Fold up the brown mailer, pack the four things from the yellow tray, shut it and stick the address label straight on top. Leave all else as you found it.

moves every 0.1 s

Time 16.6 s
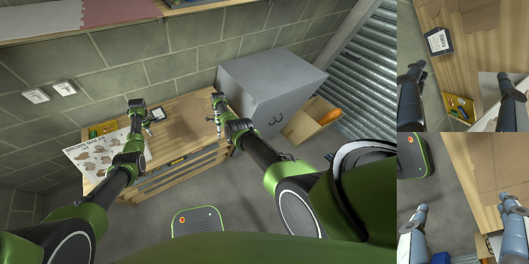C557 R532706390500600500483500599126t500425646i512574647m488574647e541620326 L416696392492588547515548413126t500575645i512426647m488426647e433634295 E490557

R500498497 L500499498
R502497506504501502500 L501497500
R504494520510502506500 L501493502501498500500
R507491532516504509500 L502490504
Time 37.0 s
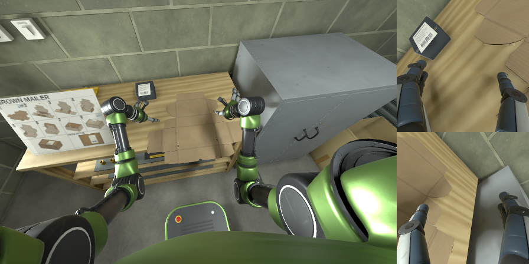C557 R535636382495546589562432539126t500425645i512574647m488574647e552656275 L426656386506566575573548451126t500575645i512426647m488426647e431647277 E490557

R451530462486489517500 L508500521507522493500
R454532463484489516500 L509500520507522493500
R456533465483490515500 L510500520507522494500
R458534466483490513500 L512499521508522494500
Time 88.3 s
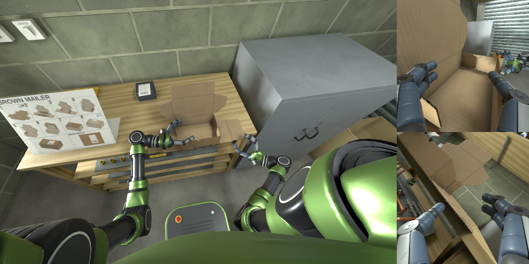C557 R560671345433467566557420519069t500456645i512543647m488543646e550659250 L483653352582505557556508418095t500557646i512445647m488444647e441657250 E490557

R518510511486510517500 Lt500499499
R517510512486510518500
R517511512486510518500
R517511513486510518500
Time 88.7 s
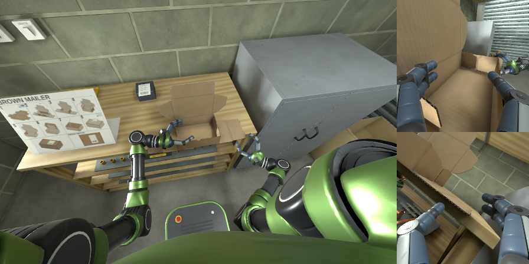C557 R566674349447466578574436522069t500456645i512543647m488543646e550659251 L483653352582505557557508418094t500556645i512445647m488444647e441657250 E490557

R517511513487510517500
R516511513487511517500
R514501511488509515500
R511485508490505511500
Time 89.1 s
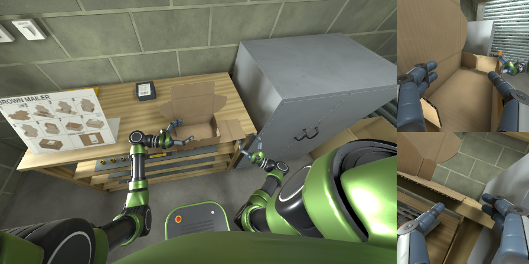C557 R572677353462470587586454521069t500456645i512543647m488543646e550659251 L483653352582505557557508418094t500556645i512445647m488444647e441657250 E490557

R506468505490500509500 Lt500501501
R502458504489495510500
R496455503487492513500
R491455503485490515500
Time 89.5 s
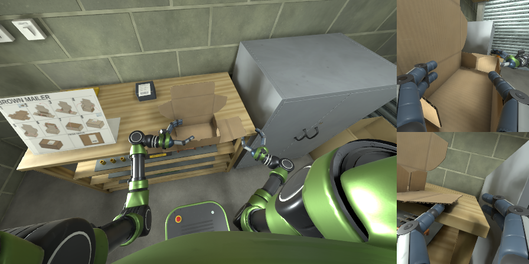C557 R573666355463476590590467528070t500456645i512543647m488543646e549659250 L483653352582505557556508418095t500557646i512445647m488444647e441657250 E490557

R486457503485490516500t500500501
R481460502485489516500
R476463501485489516500 Lt500499500
R472466501485488516500
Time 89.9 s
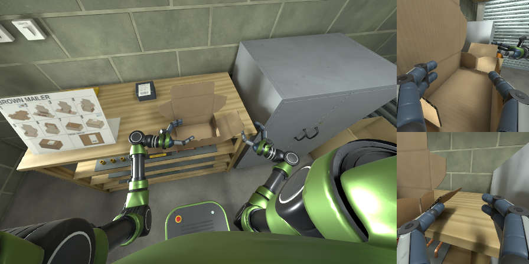C557 R568654356457485589590489542069t500456646i512543647m488543646e550659250 L483653352582505557557507418095t500557646i512445647m488444647e441657250 E490557

R467469501484488516500t500499500
R464473500484488514500
R460477500483488512500
R458482499483489510500
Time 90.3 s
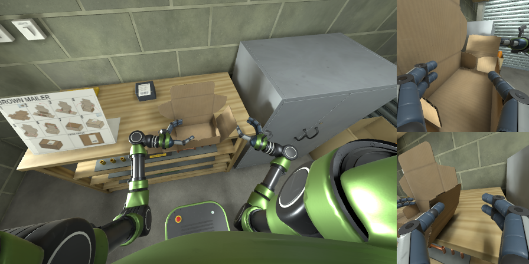C557 R557645356447493585584511553069t500456646i512543647m488543646e550659250 L483653352582505557557508418095t500557646i512445647m488444647e441657250 E490557

R456486500482489508500
R456491500482489507500 Lt500500499
R456495500481490506500t500499499
R457501501480490505500
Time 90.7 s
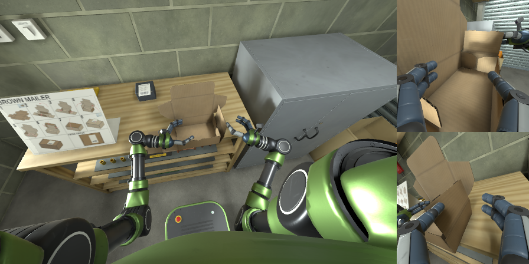C557 R543641356438505578576529558069t500456646i512543647m488543646e550659248 L483653352582505557557508418094t500556645i512445647m488444647e441657250 E490557

R460507503478492502500
R463512506477493499500
R468518509477495496500t500499500
R472523511476496495500 Lt500501500
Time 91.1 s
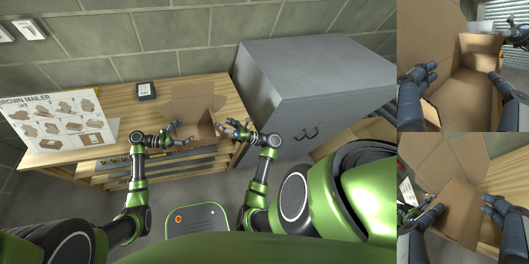C557 R531645357432522570571544555070t500456645i512543647m488543646e551659250 L483653352582505557557508418094t500556645i512445647m488444647e441657250 E490557

R477527513476497495500
R482529514475498497500t500499501
R490530515475498497500 Lt500501501
R497529515475497498500
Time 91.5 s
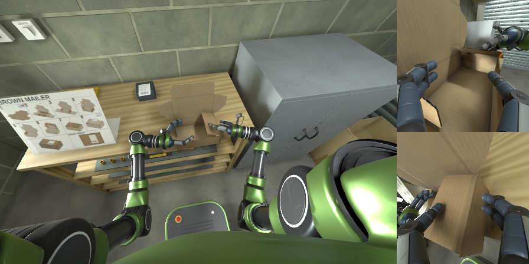C557 R525654361431542559571555545072t500454645i512543647m488543646e553659255 L483653352582505557557508418094t500556645i512445647m488444647e441657250 E490557

R502524513479496498500
Rt500503500 Lt500501500
Rt500504500
Rt500506500
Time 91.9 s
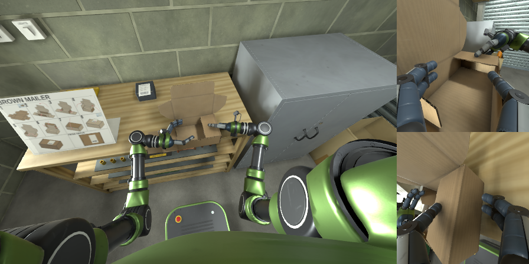C557 R525660364429553547570561537074t500451646i512543647m488543646e555658262 L483653352582505557557507418094t500556646i512445647m488444647e441657250 E490557

Rt500507500
Rt500508500
Rt500508500
Rt500507500
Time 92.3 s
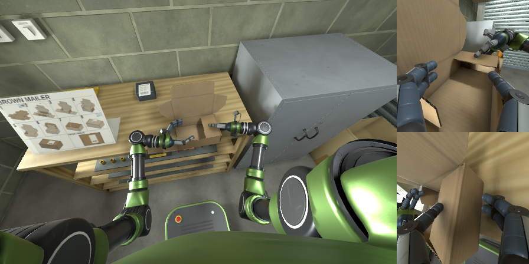C557 R525660364430553547570561536070t500455646i512543647m488543646e555658263 L483653352582505557557507418095t500557646i512445647m488444647e441657250 E490557

Lt500501499
R500501500
Rt500503500
Rt500502500
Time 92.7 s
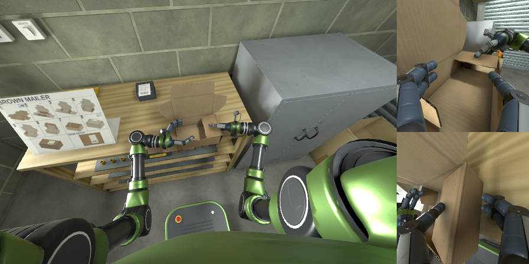C557 R525660364430553547570561536068t500458645i512543647m488543646e555658262 L483653352582505557557507418095t500557645i512445647m488444647e441657250 E490557

hold
Rt500501500
R500501501500500499500i500495500m500495500
R500501502499499497500
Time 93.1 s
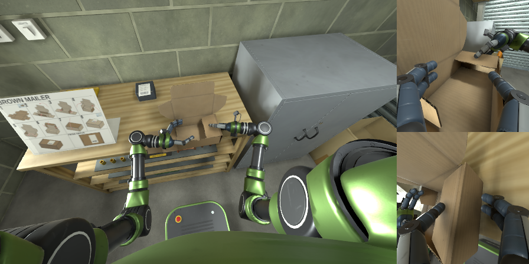C557 R525660364430553547571561536066t500458645i512541647m488541646e555658262 L483653352582505557557507418095t500557645i512445647m488444647e441657250 E490557

R500502503499498495500t500501500i500495500m500495500 Lt500500501
R500503503499497494500t500501500i500495500m500495500
R499503503499496493500t500501500i500495500m500495500
R499503503499495491500t500501500i500495500m500495500
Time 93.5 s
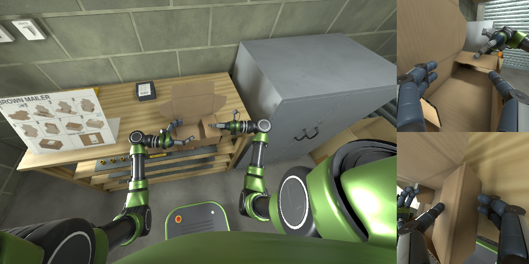C557 R525661365432558544573557538061t500457645i512535647m488535646e555658265 L483653352582505557557507418095t500557646i512445647m488444647e441657250 E490557

R498503503500495489500t500501500i500495500m500495500
R498504503500495487500t500501500i500495500m500495500
R497504503501495486500t500501500i500495500m500495500
R497506503501495484500t500501500i500495500m500495500 Lt500500499
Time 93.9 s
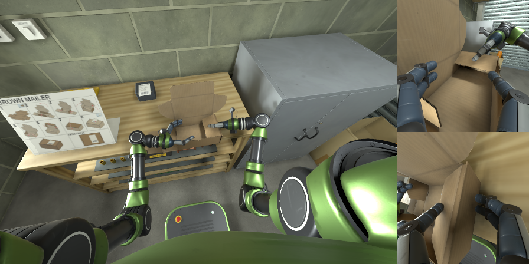C557 R525662365437566541577547542057t500455645i512530647m488529646e556657269 L483653352582505557557507418095t500557646i512445647m488444647e441657250 E490557

R497507502502496483500t500501500i500495500m500495500
R497507502502496483500t500501500i500495500m500495500
R498508501502497484500i500495500m500495500
R499508500501498486500t500501500i500495500m500495500 Lt500501500m500501501
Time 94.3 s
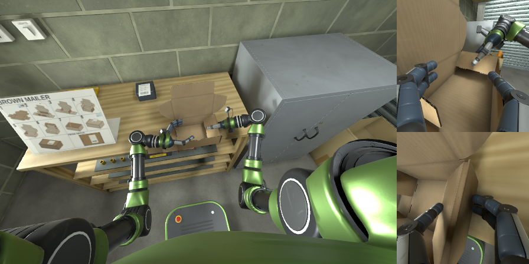C557 R524664366448576540582532547052t500455645i512524647m488523646e555657272 L483653352582505557557507418094t500556645i512445647m488444647e441657250 E490557

R500508500501500487500i500495500m500495500
R500506499500504488500i500495500m500495500
R500504498499507489500i500495500m500495500
R501503498498509489500i500501500m500495500 Lm500502500
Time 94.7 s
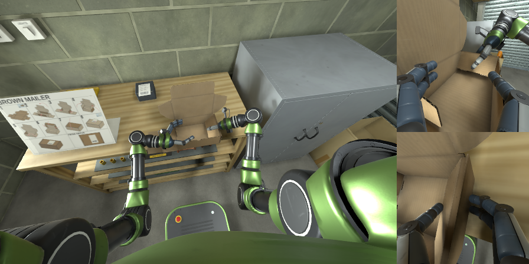C557 R525666366460582541588522543047t500455645i512519647m488518646e554657271 L483653352582505557557507418095t500557645i512445647m488444647e441657250 E490557

R501502498497510489500m500495500
R502502498497511489500m500495500
R501502498497511489500i500501500m500495500
R502502498498511489500m500495500 Lm500500499
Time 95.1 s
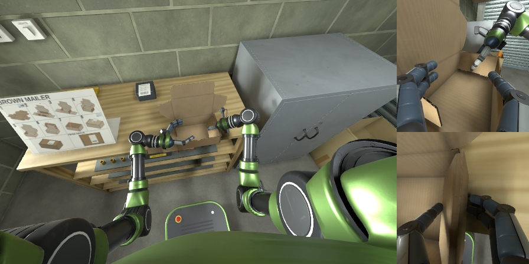C557 R525667365474587542594512532045t500454645i512521647m488512647e553657270 L483653352582505557557507418095t500557645i512445647m488445647e441657250 E490557

R501502499498510489500m500495500
R502502499498511489500t500509500i500494498m500495498 Lt500500501
R501502499498510490500t500522498i500485495m500488494
R501502499498507493500t500532493i500478491m500481489
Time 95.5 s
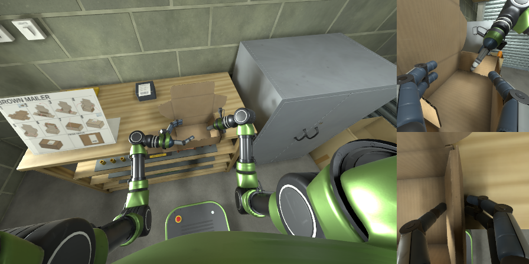C557 R526668365489590542598502521026t500466645i512512644m488507645e552657269 L483653352582505557557507418095t500557646i512445647m488445646e441657250 E490557

Rm500481490
Rt500523493i500484495m500474488 Lt500499500
Rt500523493i500484494m500473487 Lm500500501
Rt500520494i500486495m500475488
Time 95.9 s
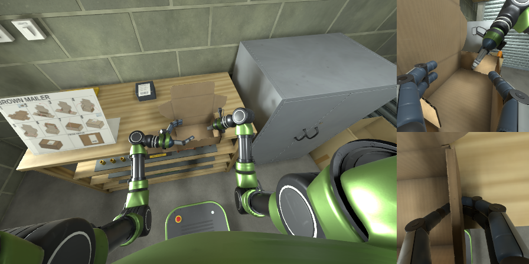C557 R527668365492591542598500519008t500477642i512503642m488502644e551657269 L483653352582505557557507418095t500557646i512445647m488444646e441657250 E490557

Rt500518494i500486494m500476487 Lt500499500
Rt500511496 Lt500499500
Rt500516494i500483493m500473486 Lt500499500
R498499498
R500499499i500483492
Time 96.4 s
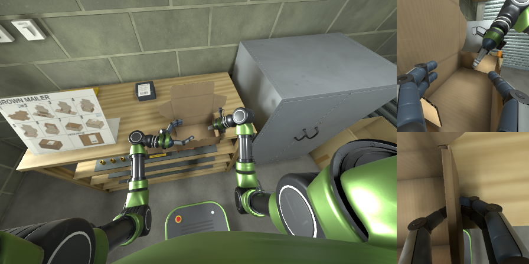C557 R527668365493591542598499519003t500480642i512500643m488500646e551657269 L483653352582505557556507418095t500556646i512445647m488444647e441657250 E490557

R500500499m500474484
Ri500484491
hold
hold
Lm500501500
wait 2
R499501499t500512496i500490494m500483491
R500501499t500503499i500497499m500496498
R501502500t500499500i500501500m500501500 Lm500500499
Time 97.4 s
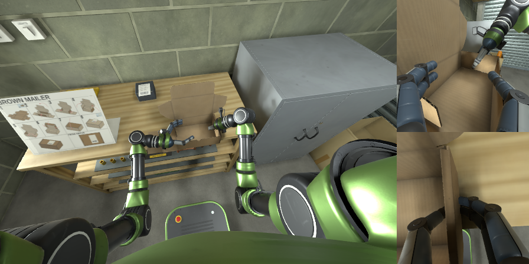C557 R528668365492591542598500519004t500478643i512500643m488499646e552657269 L483653352582505557556507418094t500556646i512445647m488445647e441657250 E490557

R502503500t500498500i500502500m500502500
R503503500t500497500i500503500m500503500
R504503500t500495501i500508501m500507500
R504503500t500490501i500519502m500518500 Lt500500499
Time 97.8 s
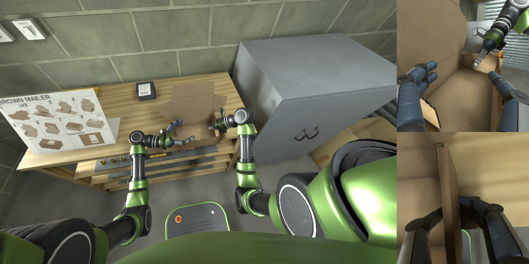C557 R529669365492591541598500519013t500473643i512503643m488503646e552657269 L483653352582505557557507418094t500556646i512445647m488445646e441657250 E490557

Rt500489502i500519503m500521501
R501502500i500514502 Lm500500501
Rt500500501i500508501
R496501499t500505501i500504501
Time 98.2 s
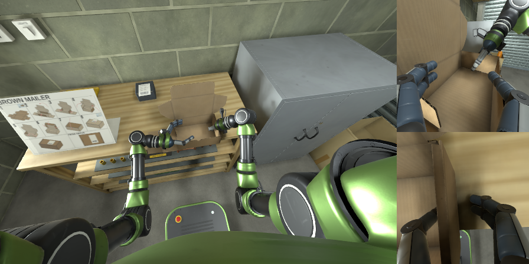C557 R529669365492591541598500519041t500464645i512522646m488522647e552657269 L483653352582505557557507418095t500556645i512445647m488444646e441657250 E490557

R491500498t500507501 Lt500500501
R487499497t500507500
R486497497t500507500 Lm500501500
R490497498
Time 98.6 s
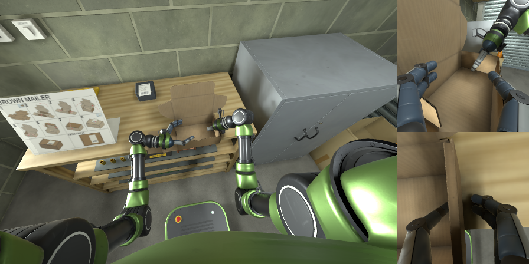C557 R526669365492591541598500519035t500472646i512524647m488524647e552657268 L483653352582505557557508418095t500557645i512445647m488444647e441657250 E490557

hold
hold
hold
R499489501507501501500
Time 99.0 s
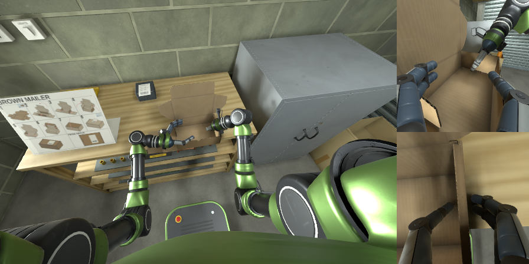C557 R525669364492591542598500519032t500475646i512524647m488524647e551657268 L483653352582505557557507418095t500557646i512445647m488444647e441657250 E490557

R498479502514501503500
R499470502520502504500
R500467502523501504500
R502468501524501504500
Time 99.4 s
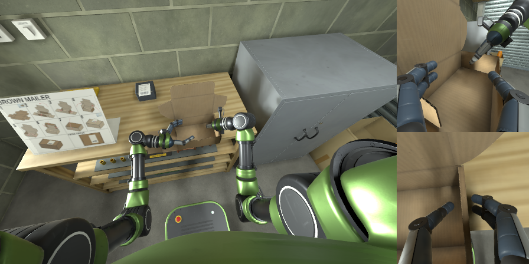C557 R524660366490580559598500518032t500475646i512524647m488524647e552658263 L483653352582505557557507418095t500557646i512445647m488444647e441657250 E490557

R502469501524501504500
R501473500524500504500
R498476499524500504500
R493482498524500504500
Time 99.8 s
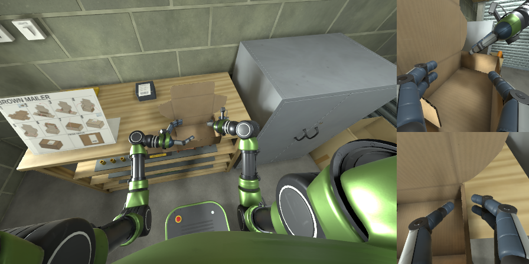C557 R524651366487562578598500517032t500475646i512524647m488524647e552659253 L483653352582505557557508418095t500557646i512445647m488444647e441657250 E490557

R487487497524500505500
R480493496524500505500
R476499496523500504500
R481507496517500503500
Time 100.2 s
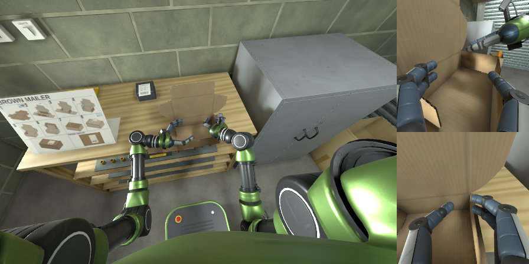C557 R518648366484540590598500517032t500475646i512524647m488524647e554658240 L483653352582505557557508418095t500557646i512445647m488444647e441657250 E490557

R489513498
R496516499 Lm500501500
R499514500
R499515499
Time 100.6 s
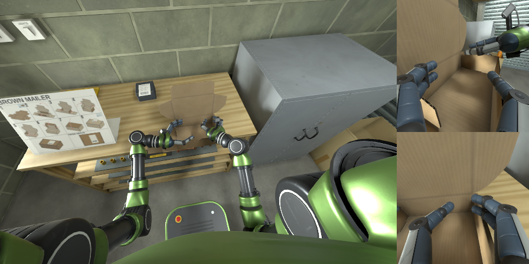C557 R516651366484533593599499517032t500475646i512524647m488523647e555657236 L483653352582505557557507418093t500555646i512445647m488445647e441657250 E490557

R498515499m500501500
R498514499
R499513499
hold
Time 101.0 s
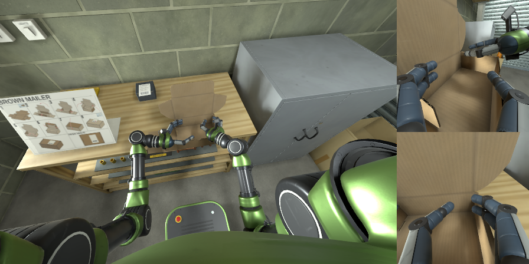C557 R516651366484532593598498517032t500475646i512524647m488524646e556657236 L483653352582505557557507418093t500555646i512445647m488445646e441657251 E490557

Lt500502499
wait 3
R505490500498501499500t500496500i500504500m500505501 L498486500505497500500t500502500m500500501
R507470500497502496500t500488500i500513500m500515500 L494466498507493501500t500503500
R504454498493501493500t500480500i500520500m500527500 L488451490504489502500
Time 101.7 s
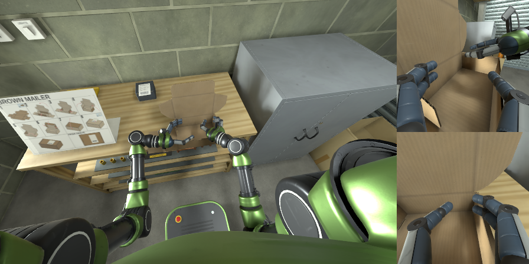C557 R517649365485534593598496517041t500470646i512528647m488528647e555657236 L483650352580505559559509420095t500557645i512445647m488445647e441657248 E490557

R498448494489499491500t500475500i500525500m500528499 L481448481498485503500t500501500m500500499
R491461490483498491500m500517500 L477460472491484503500t500499500m500500499
R487476489479497492500m500507499 L475474469486484502500
R486490490477496493500m500501500 L476488470482485501500
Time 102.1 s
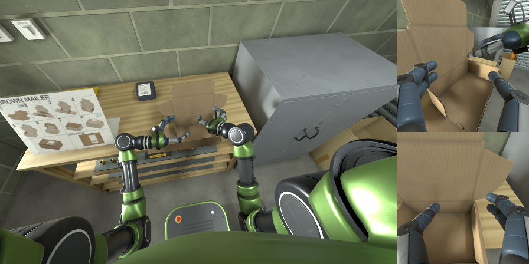C557 R515636363487548587597489520089t500447646i512552647m488553647e553659250 L476636345569512571571507430095t500558645i512445647m488445646e442659239 E490557

R486499492477495493500 L477496471480486500500
R486507493477495493500 L478502471479487500500
R486513493477494493500 L478505471478488500500
R485521494477494493500 L479509472478489500500
